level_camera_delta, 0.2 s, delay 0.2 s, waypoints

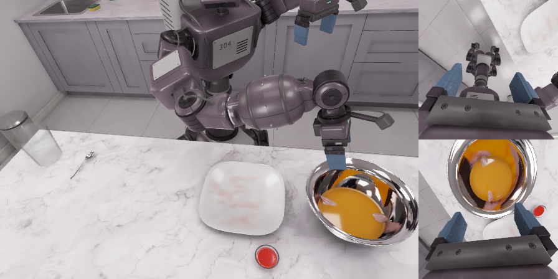R 277 520 456, 27 94 -21, -44 -8 -90, 94. L 261 341 741, 0 100 0, -83 0 -55, 94. Camera 753, -7 70 71, 99 10 0

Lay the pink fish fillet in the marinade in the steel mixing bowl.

done
